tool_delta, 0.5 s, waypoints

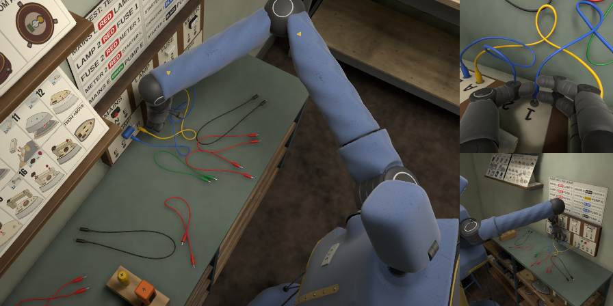R -150 1385 913, -3 92 39, -41 34 -84, 2, tips 0 -13 159, 15 9 160, -15 12 160. Base. Camera 1489, 6 87 48, 100 -7 0

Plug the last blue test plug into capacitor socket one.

R496500501500500499499t500511494i500492495m500490495 B500500500
